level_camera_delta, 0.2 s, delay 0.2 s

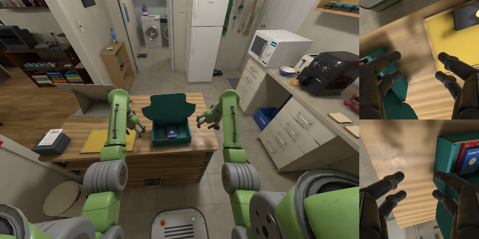R 149 563 462, -26 94 22, -96 -24 -10, 46, tips 19 -31 146, 18 31 147, -18 31 147, -18 -31 147. L -260 577 412, 0 100 1, -95 0 31, 59, tips 18 38 147, 18 -37 147, -18 -38 146, -18 38 146. Base. Head -6 48. Camera 1545, 0 75 67, 100 0 0

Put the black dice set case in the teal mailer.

R500500500500500500499i500500500m500499500r500500500 L457507488500534500501t500500500i500500500m500500500r500500500 B500500500 E499500
